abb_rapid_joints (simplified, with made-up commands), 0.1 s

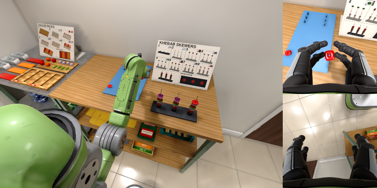R joints 40 -22 62 66 130 134 0, 369 -438 759, 0 0 -100, 0 100 0, 126, tips 18 -74 147, 18 74 147, -18 74 147, -18 -74 147. L joints 11 -12 89 48 22 -95 126, 651 338 1027, 67 24 -70, 34 -94 0, 14, tips 18 17 145, 18 -13 144, -18 -21 146, -18 21 146. Torso joints 640. Base. Head 29 46. Camera 103 38 1488, 61 33 -72, 48 -88 0
T_ROB_R: MoveAbsJ [39.9,-22.1,61.6,66.2,130.2,134.2,0.3], v10, fine, tool0;
T_ROB_R: g_MoveTo 126.1;
T_ROB_R: Set_thumb [18.4,-73.8,146.7];
T_ROB_R: Set_index [18.4,73.7,146.7];
T_ROB_R: Set_middle [-18.4,73.7,146.7];
T_ROB_R: Set_ring [-18.4,-73.7,146.7];
T_ROB_L: MoveAbsJ [11.2,-11.8,89.0,47.6,22.4,-95.3,126.0], v10, fine, tool0;
T_ROB_L: g_MoveTo 14.1;
T_ROB_L: Set_thumb [18.4,16.7,145.0];
T_ROB_L: Set_index [18.4,-13.5,144.4];
T_ROB_L: Set_middle [-18.4,-20.7,146.2];
T_ROB_L: Set_ring [-18.4,21.0,145.9];
Set_torso [639.7];
Set_base [0.0,0.0,0.0];
Set_head [28.5,45.9];

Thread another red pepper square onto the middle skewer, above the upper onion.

T_ROB_R: MoveAbsJ [39.9,-22.1,61.6,66.2,130.3,134.1,0.3], v10, fine, tool0;
T_ROB_R: Set_index [18.4,73.6,146.7];
T_ROB_R: Set_middle [-18.4,73.6,146.7];
T_ROB_L: MoveAbsJ [4.4,-17.7,94.8,50.9,22.2,-100.7,131.1], v400, fine, tool0;
T_ROB_L: Set_thumb [18.4,16.8,144.9];
T_ROB_L: Set_index [18.4,-13.7,143.7];
T_ROB_L: Set_middle [-18.4,-14.0,144.1];
T_ROB_L: Set_ring [-18.4,14.7,144.0];
Set_base [0.0,0.2,0.0];
Set_head [28.4,45.9];
